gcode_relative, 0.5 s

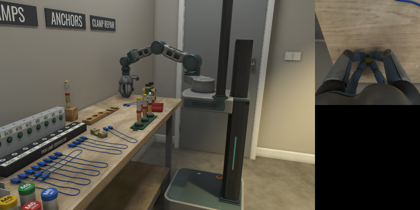R 677 -161 19, 0 0 -100, 70 72 0, 18, tips 0 -17 158, 19 0 158, 0 20 158, -18 0 158. Base. Camera -161 1585 452, 30 -92 -26, -95 -32 1

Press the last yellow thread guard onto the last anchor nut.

G91 G1 X0.0 Y0.0 Z0.0 A0.0 B0.0 C0.0 S1.0
M100 (thumb) 0.0 4.8 -2.2
M100 (index) -8.4 0.0 -3.5
M100 (middle) 0.0 -9.6 -4.5
M100 (ring) 9.0 0.0 -4.7
